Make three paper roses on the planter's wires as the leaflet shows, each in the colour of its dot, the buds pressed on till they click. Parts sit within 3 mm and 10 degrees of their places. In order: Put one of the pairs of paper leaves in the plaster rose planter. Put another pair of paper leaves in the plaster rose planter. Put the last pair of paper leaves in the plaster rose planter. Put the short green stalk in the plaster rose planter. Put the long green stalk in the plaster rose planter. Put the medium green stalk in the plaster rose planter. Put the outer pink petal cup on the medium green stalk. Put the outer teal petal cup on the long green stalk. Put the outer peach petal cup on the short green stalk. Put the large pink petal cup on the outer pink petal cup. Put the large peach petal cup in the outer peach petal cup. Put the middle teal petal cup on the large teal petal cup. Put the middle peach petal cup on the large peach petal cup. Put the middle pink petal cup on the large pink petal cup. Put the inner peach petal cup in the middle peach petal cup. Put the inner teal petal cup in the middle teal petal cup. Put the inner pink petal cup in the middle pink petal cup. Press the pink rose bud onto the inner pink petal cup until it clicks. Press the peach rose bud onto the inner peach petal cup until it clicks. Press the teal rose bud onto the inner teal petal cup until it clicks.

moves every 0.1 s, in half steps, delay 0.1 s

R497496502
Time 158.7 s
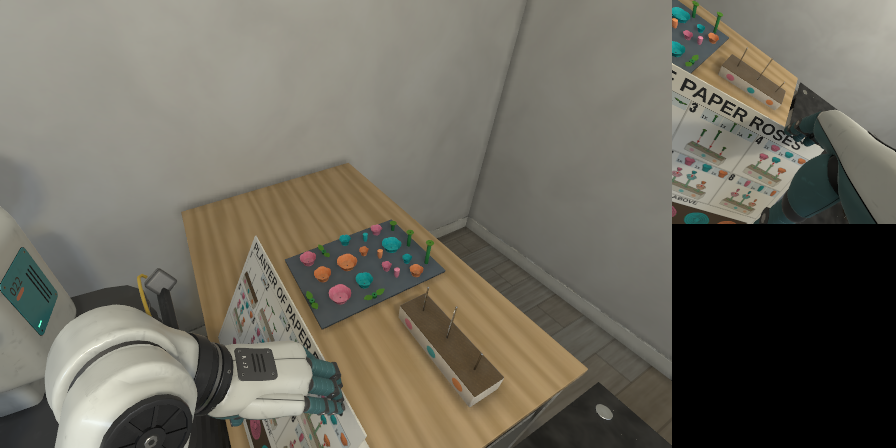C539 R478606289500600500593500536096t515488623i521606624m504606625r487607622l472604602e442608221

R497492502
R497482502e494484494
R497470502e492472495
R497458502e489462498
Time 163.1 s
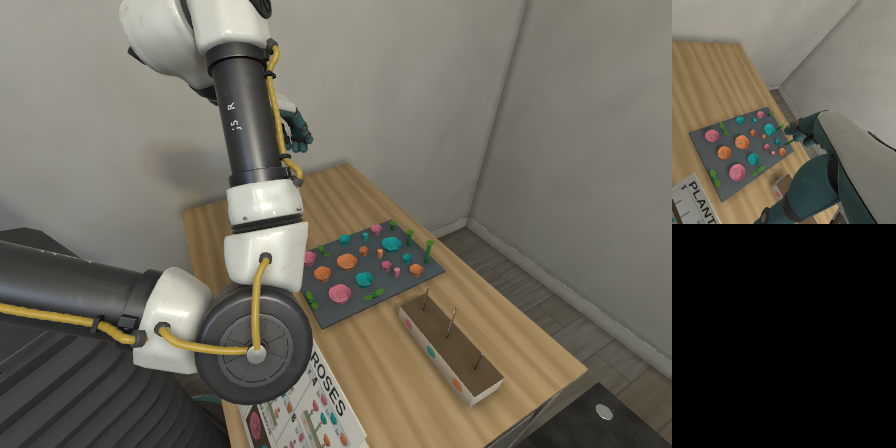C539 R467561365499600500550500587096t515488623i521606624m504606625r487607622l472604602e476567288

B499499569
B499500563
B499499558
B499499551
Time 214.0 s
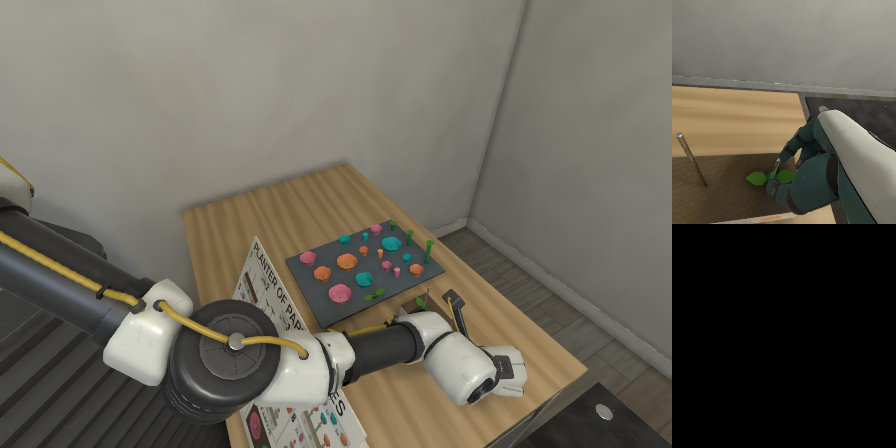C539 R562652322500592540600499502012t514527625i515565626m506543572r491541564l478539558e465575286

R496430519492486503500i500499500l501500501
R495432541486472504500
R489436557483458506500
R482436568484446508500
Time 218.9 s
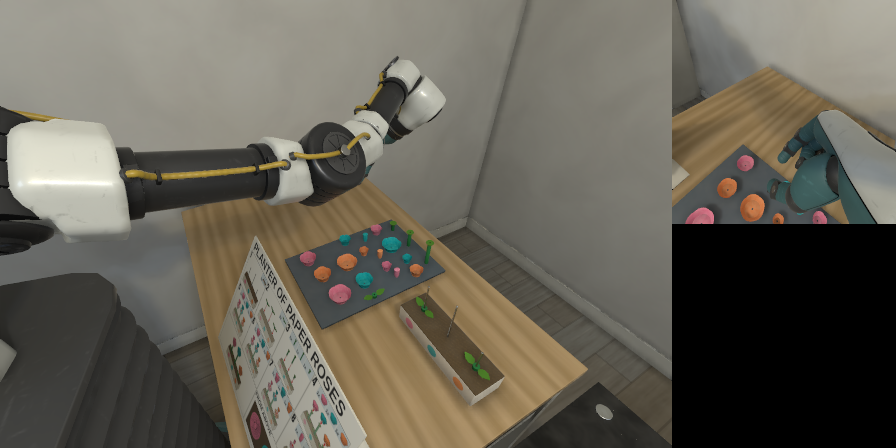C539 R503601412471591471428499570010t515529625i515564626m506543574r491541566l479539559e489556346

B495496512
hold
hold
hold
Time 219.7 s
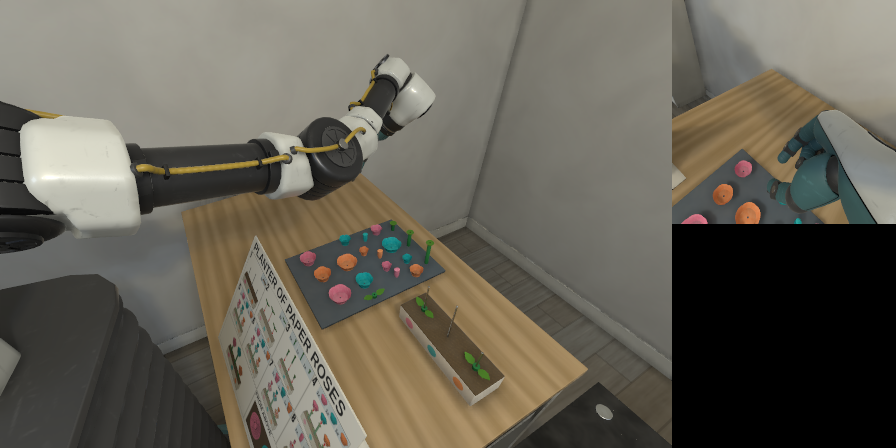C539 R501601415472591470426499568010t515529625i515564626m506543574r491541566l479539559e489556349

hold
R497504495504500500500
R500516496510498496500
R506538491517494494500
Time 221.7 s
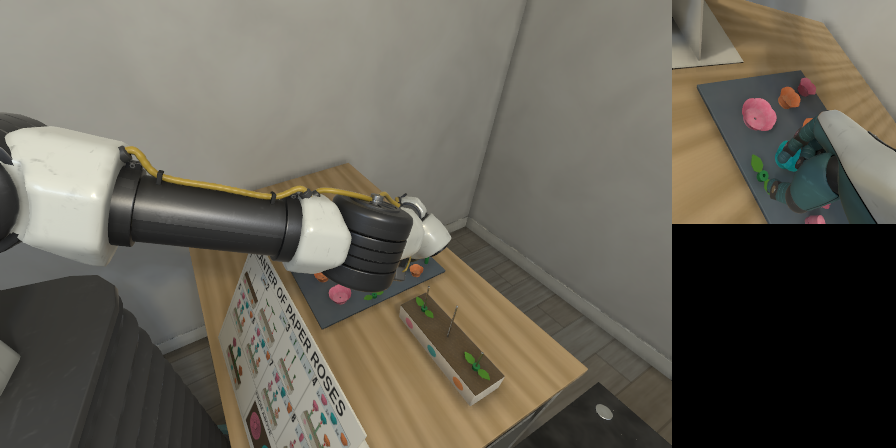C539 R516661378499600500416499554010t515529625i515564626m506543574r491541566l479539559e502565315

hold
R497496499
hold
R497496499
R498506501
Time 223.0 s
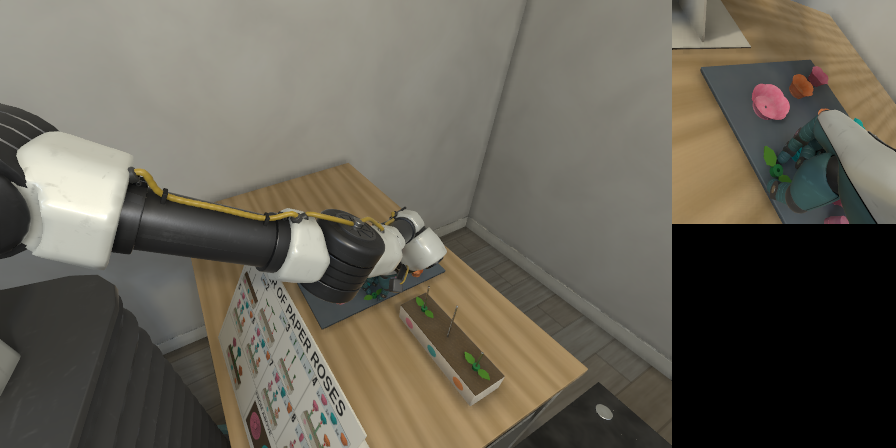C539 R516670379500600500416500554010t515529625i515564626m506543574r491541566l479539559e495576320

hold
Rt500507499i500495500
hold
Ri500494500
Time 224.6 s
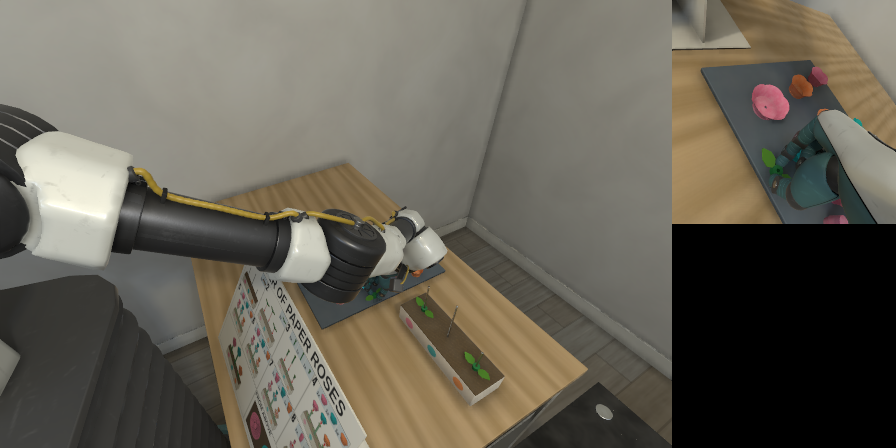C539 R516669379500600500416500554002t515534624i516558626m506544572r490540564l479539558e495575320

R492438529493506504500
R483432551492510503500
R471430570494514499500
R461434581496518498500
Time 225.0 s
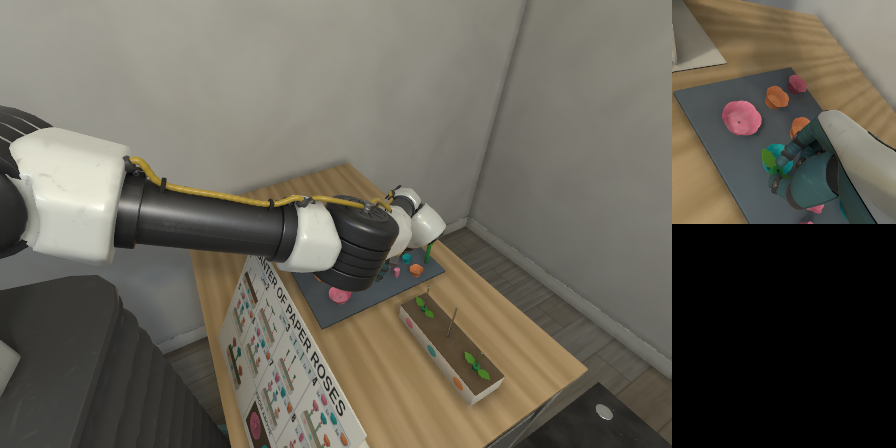C539 R514658387498600495419501558002t515534624i516558626m506544572r490540564l479539558e499569320

R460436582498520497500
R458438579501520497500
R456434577501522497500
R454434574501524497500
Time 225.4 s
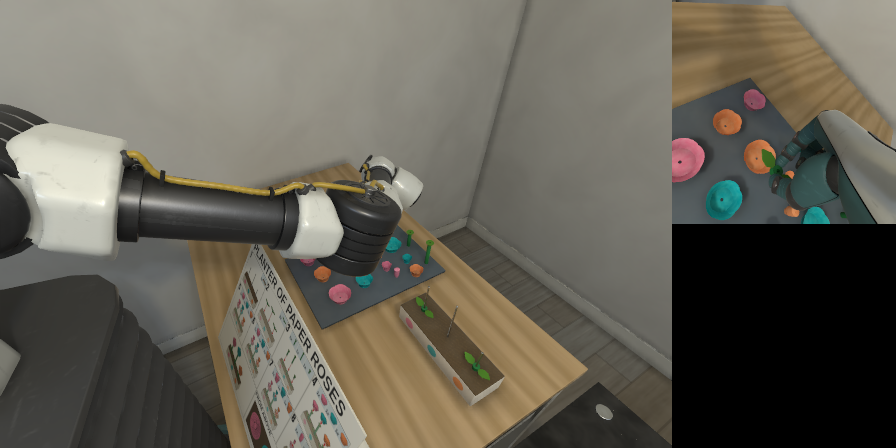C539 R506645404499600494428504569002t515534624i516558626m506544572r490540564l479539558e500566322

R452432570501526497500
R450428567503528498500
R450426563503530498500
R449424558503530498500
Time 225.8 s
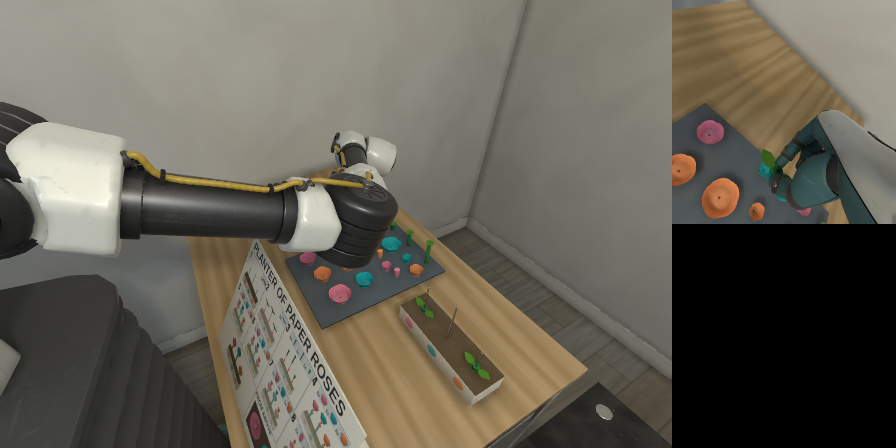C539 R497631419500600495442504581002t515534624i516558626m506544572r490540564l479539558e499565325

R449424554504530500500
R453428546504530500500
R459438536504526500500
R468452525504520500500
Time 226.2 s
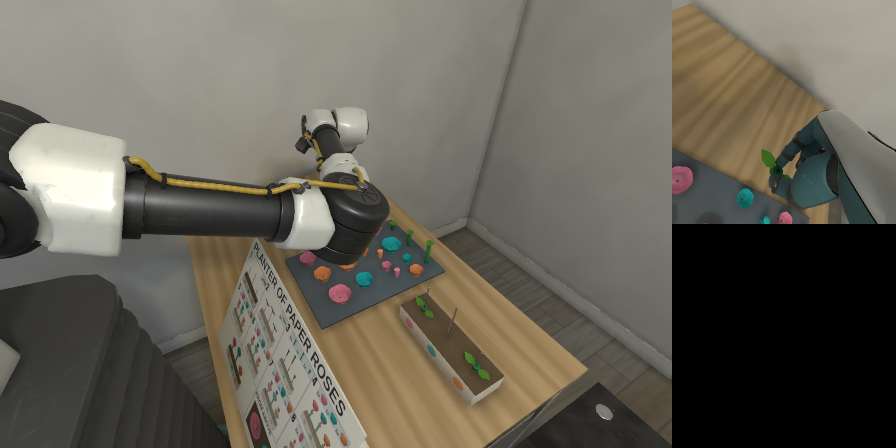C539 R487617430500600497461502592002t515534624i516558625m506544572r490540564l479539558e497567328

R479466516504514500500
R488480507503510501500
R492488503
R494492502502502499500
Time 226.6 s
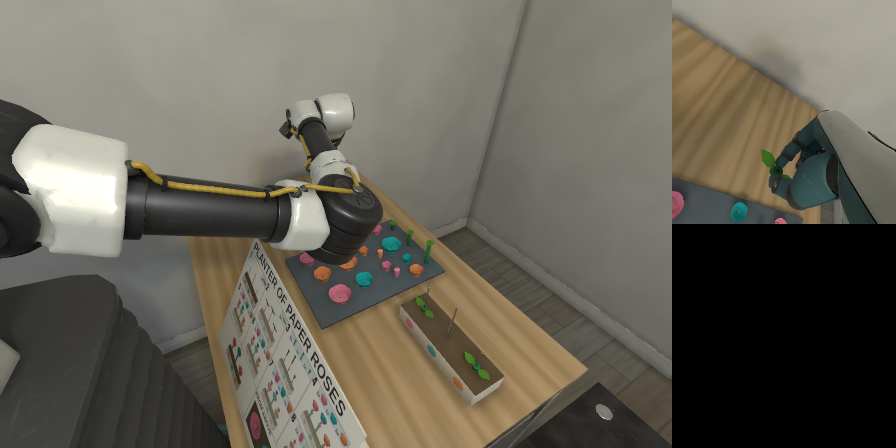C539 R484611433500600500470500595002t515534624i516558625m506544572r490540564l479539558e495569330

hold
hold
hold
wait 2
R500498500
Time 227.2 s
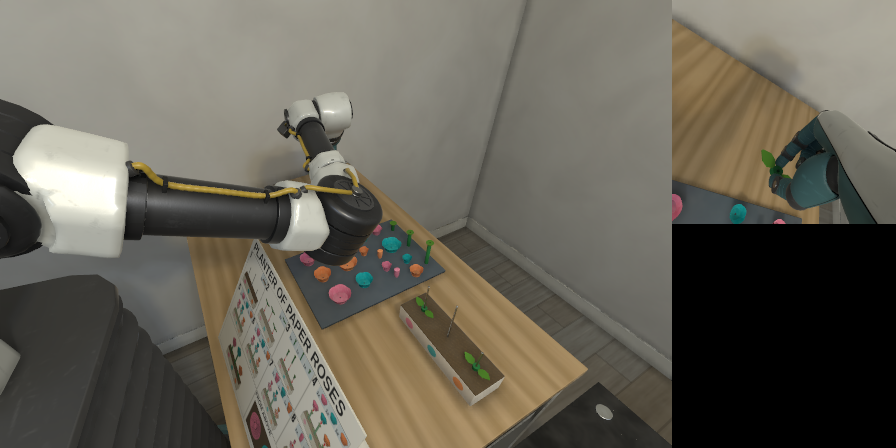C539 R483610433500600500470500595002t515534624i516558625m506544572r490540564l479539558e495569330

R501498502
hold
hold
hold
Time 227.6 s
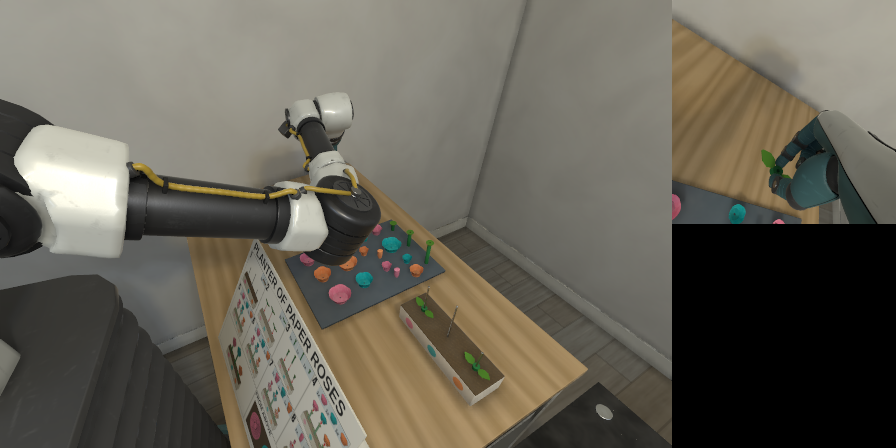C539 R484610434500600500470500595002t515534624i516558625m506544572r490540564l479539558e494570331

B500501497
B500503486
B500506469
B501509453
R497494495500500500500 B501511442
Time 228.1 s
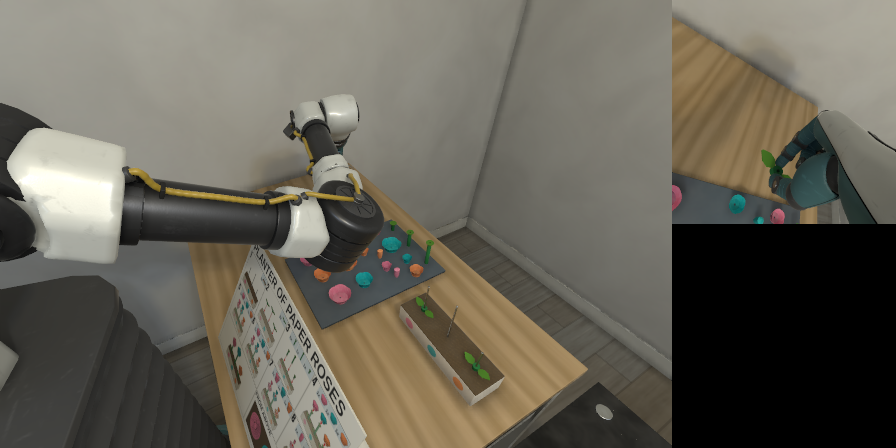C539 R489611429500600500474500597002t515534624i516558625m506544572r490540564l479539558e495570326

B501512437
B501512439
B501510447
B501507462
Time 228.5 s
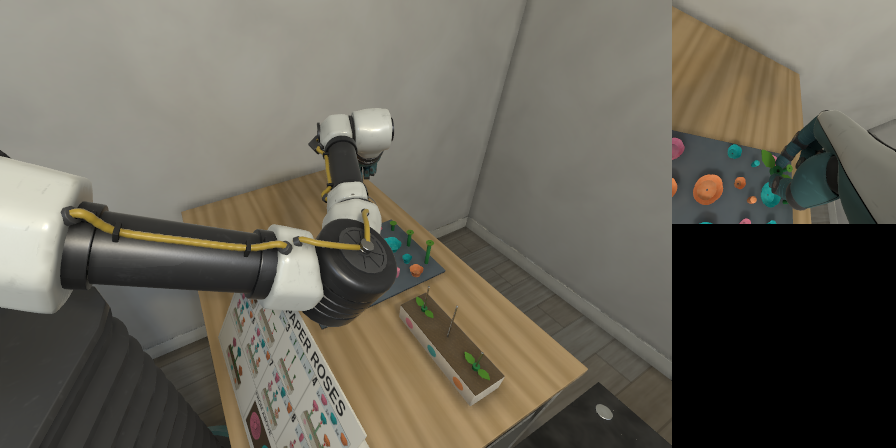C539 R508610407500600500492500600002t515534624i516558625m506544572r490540564l479539558e496569305

B500504479
B500502488
B501501482
R497498499 B502501465
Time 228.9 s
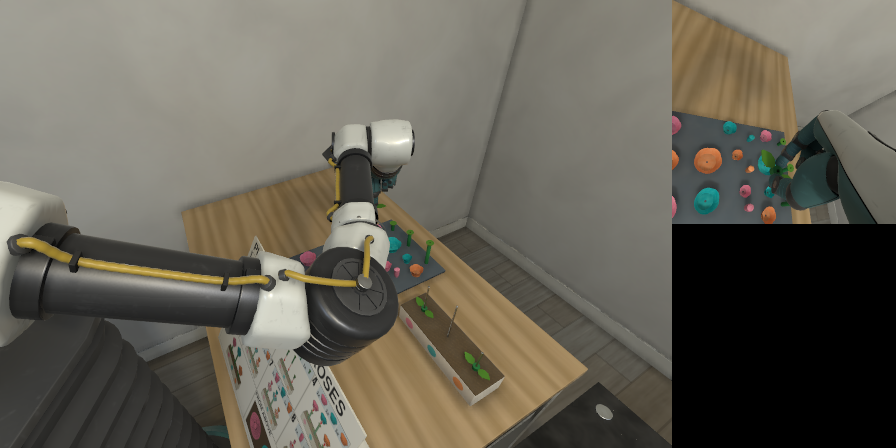C539 R516610397500600500500500600002t515534624i516558625m506544572r490540564l479539558e495569295

B503502449
B504503439
B504504436
B503503440
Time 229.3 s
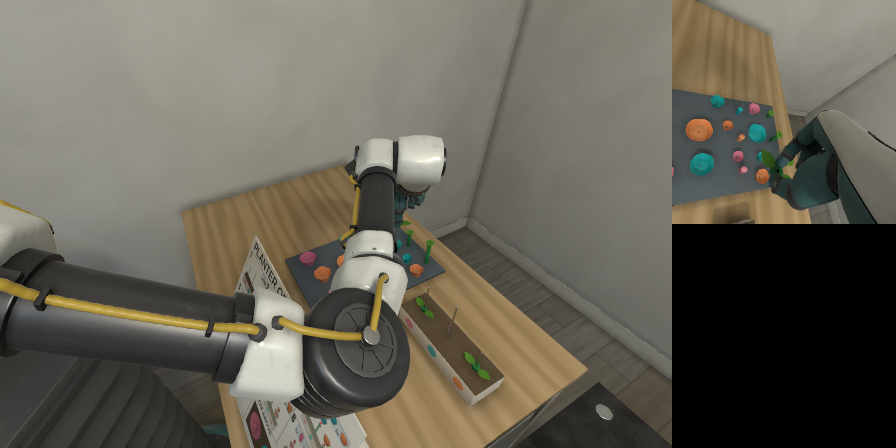C539 R529611378500600500514500599001t515534624i516558625m506544572r490540564l479539558e495570281

B503503449
B502502465
B501501483
hold
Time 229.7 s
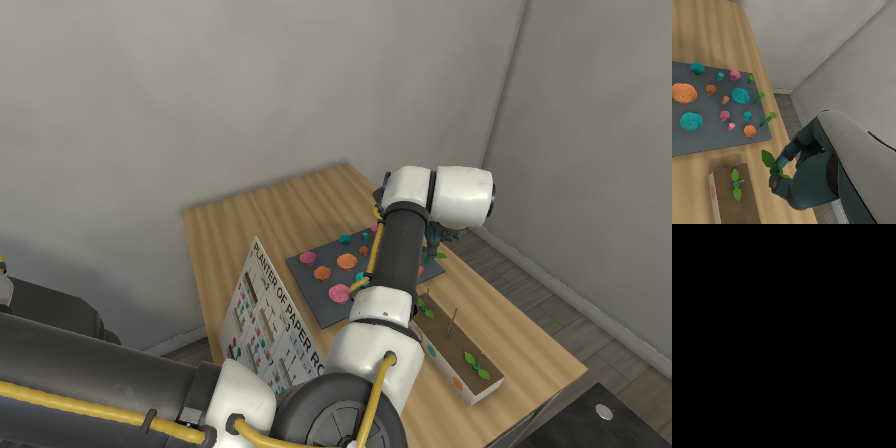C539 R540610355500600500529500596001t515534624i516558625m506544572r490540564l479539558e492570264

hold
hold
hold
R500496496500504500500
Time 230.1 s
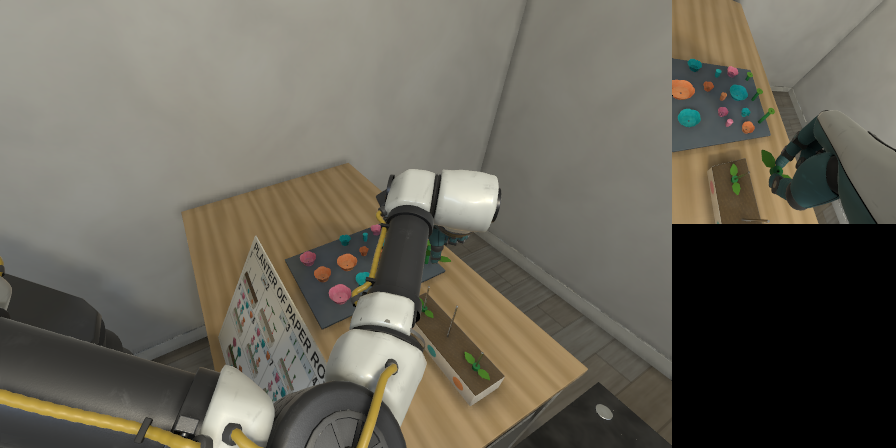C539 R541611354500600500529500596001t515534624i516558625m506544572r490540564l479539558e492570263

R506498491500510500500
R515504483500518500500
R524508475500526500500
R531516466500534500500
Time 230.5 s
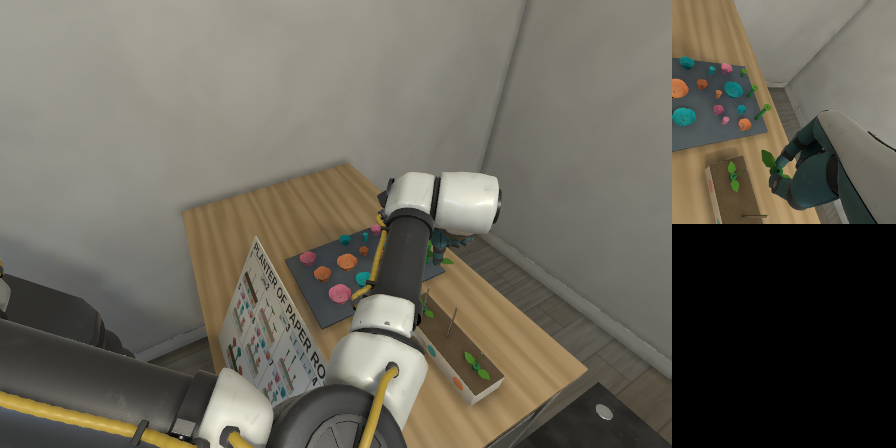C539 R543611353500600500536500593001t515534624i516558625m506544572r490540564l479539558e492569262

R535522461499538498500
R532536461499536498500
R527544464500532500500
R516546476502520499500
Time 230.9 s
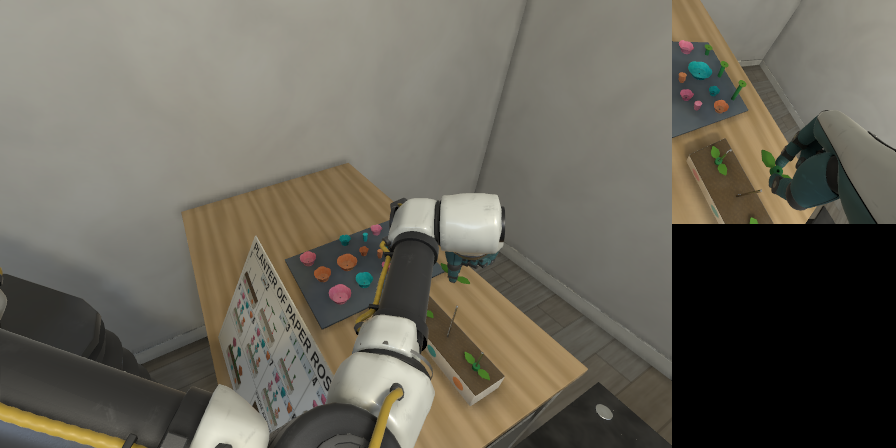C539 R550617345500600500558500581001t515534624i516558625m506544572r490540564l479539558e491568258

R507538489499510498500
R501524497
R497512499
R497504499
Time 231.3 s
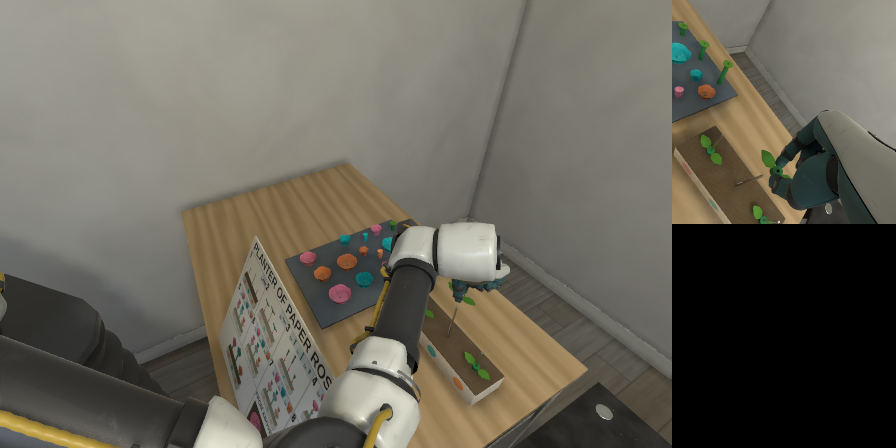C539 R553625342500600500566500575001t515534624i516558625m506544572r490540564l479539558e489573258

R497500499
hold
hold
R498506501
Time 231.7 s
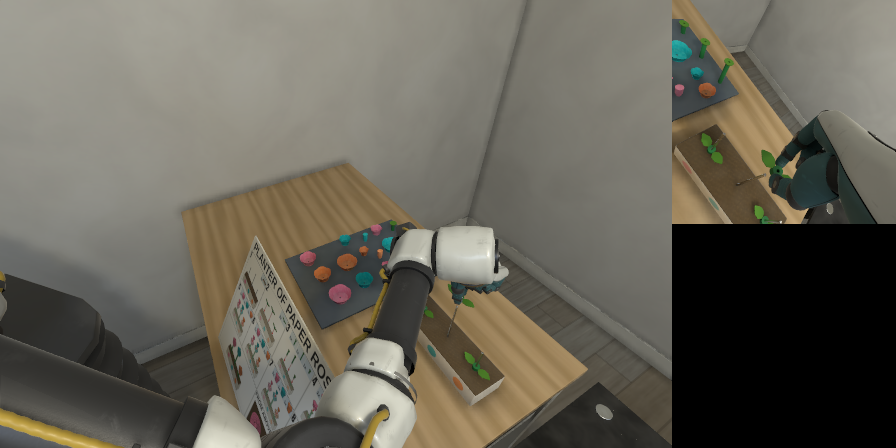C539 R553626342500600499566500575001t515534624i516558625m506544572r490540564l479539558e488574259

R498516501
R498522501
R497522502
R497516499
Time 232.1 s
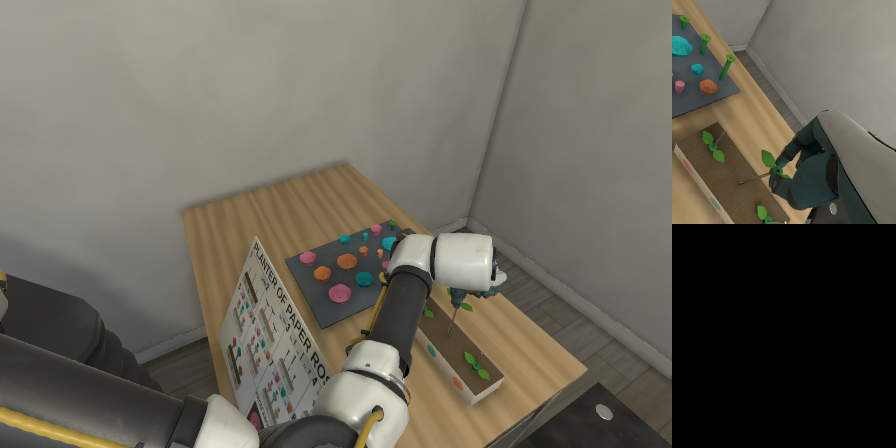C539 R553630342500600499566500575001t515534624i516558625m506544572r490540564l479539558e487576260

R497508499
R497502499
R497504499
R497504499
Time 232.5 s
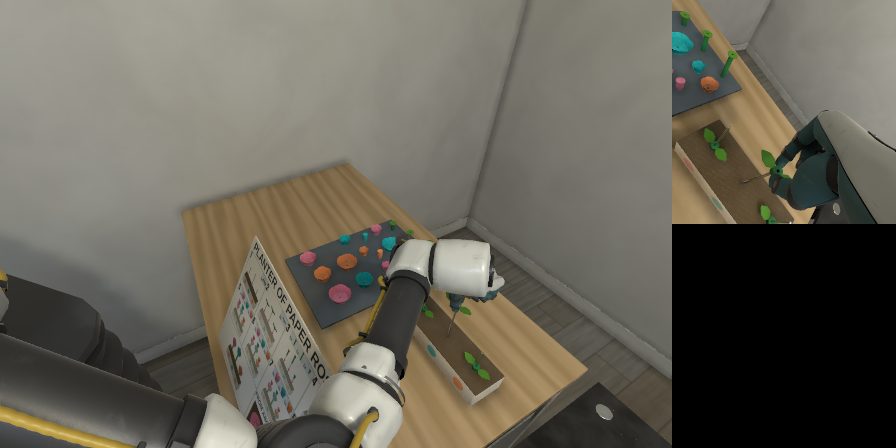C539 R553633342500600499566500575001t515534624i516558625m506544572r490540564l479539558e486579261

R498504501
R497502502
hold
R497496499
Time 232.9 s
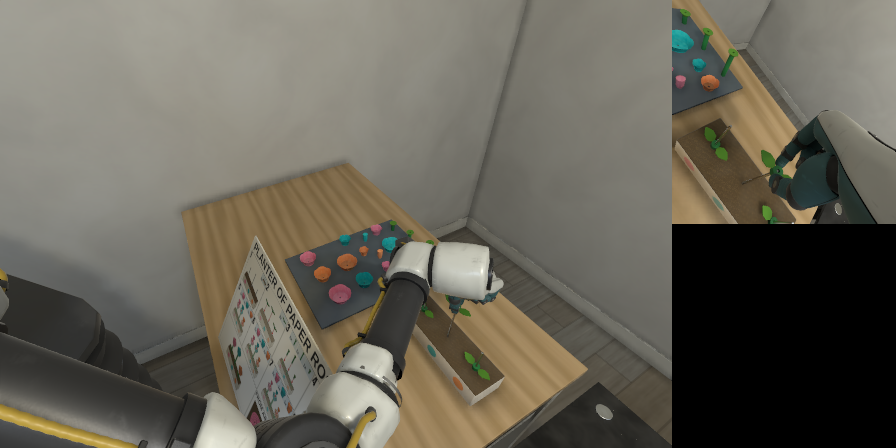C539 R553634342500600499566500575001t515534624i516558625m506544572r490540564l479539558e485580262

hold
hold
hold
R497500499504500502500
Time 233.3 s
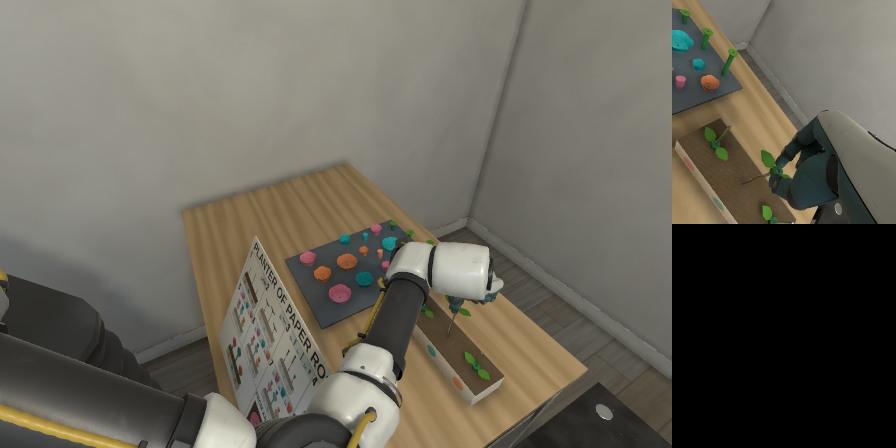C539 R553634342500600499566500575001t515534624i516558625m506544572r490540564l479539558e485580262

R499502498506500506500
R501508497509500511500
R501512497514500515500
R501516497516500518500
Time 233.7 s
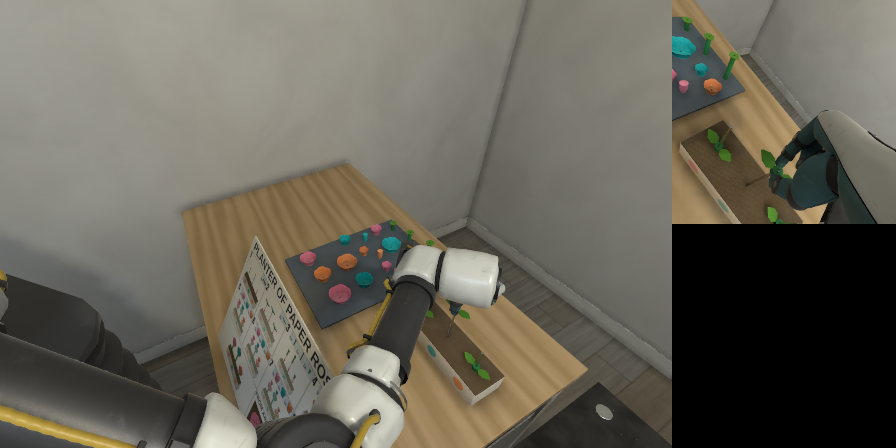C539 R553636342494600505566500575002t515534624i516558626m506544572r490540564l479539558e486579261

R501516497516500518500
R501516497515500516500
R500516496515500516500
R500514496512500516500
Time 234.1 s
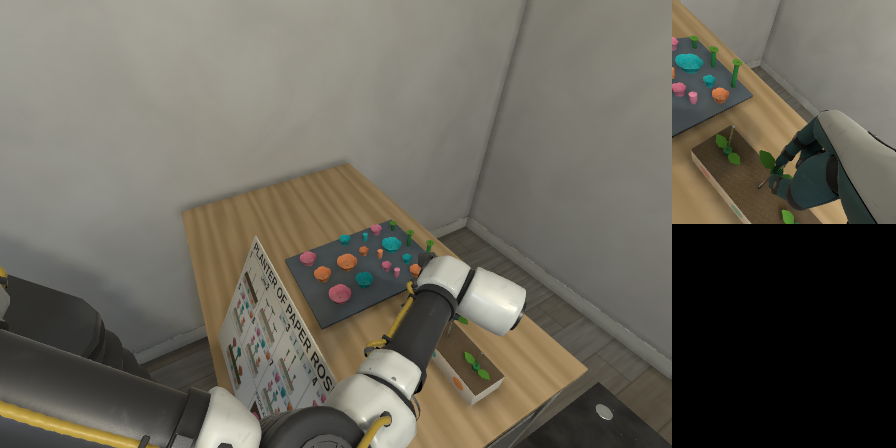C539 R553640342482597516566500575002t515534624i516558626m506544572r490540564l479539558e487577262

R501516497510500512500
R499530498507500507500
R497544499
R496554500
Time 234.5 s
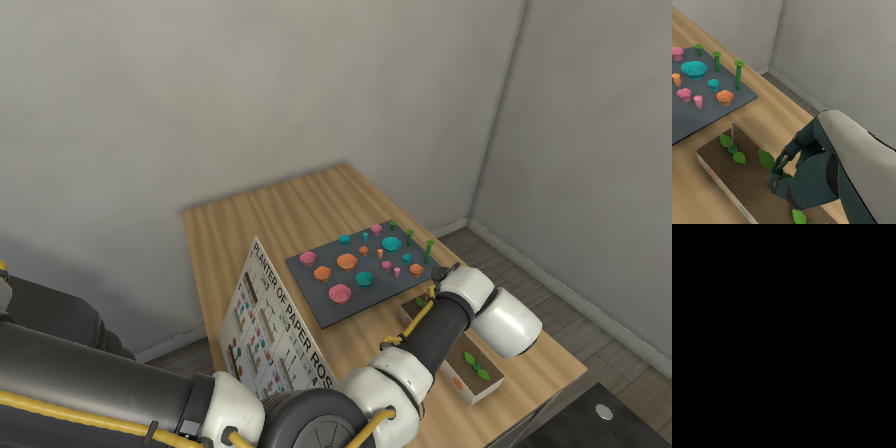C539 R553646342474594523566500575002t515534624i516558626m506544572r490540564l479539558e487578267

R497558499
R497550499
R496536500
R496520500
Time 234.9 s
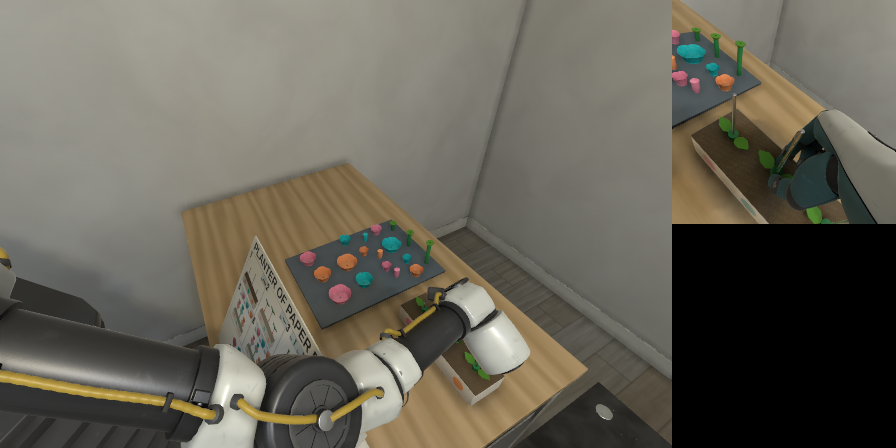C539 R553657342474594523566500575002t515534624i516558626m506544572r490540564l479539558e484582277

R494510499
hold
R494498499
hold
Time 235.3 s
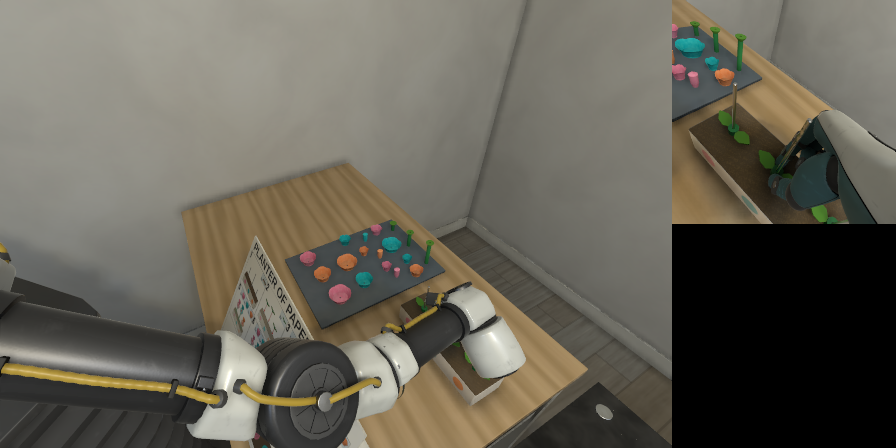C539 R553660342474594523566500575002t515534624i516558626m506544572r490540564l479539558e484582281

hold
Rt500502500i500497500
Rt500501500i500499500
Rt500499500i500501500
